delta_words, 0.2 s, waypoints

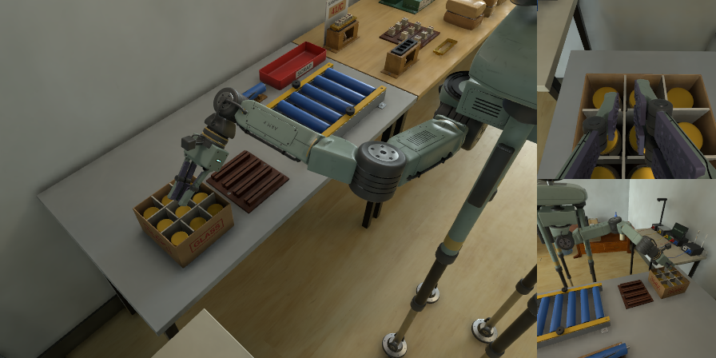R -236 724 609, -53 63 -57, -73 0 68, 15. Base. Camera 880, -3 74 67, 100 4 0

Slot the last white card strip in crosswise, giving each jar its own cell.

R right 1 up 27 away 13 tipaway 0 open 36 B500500500
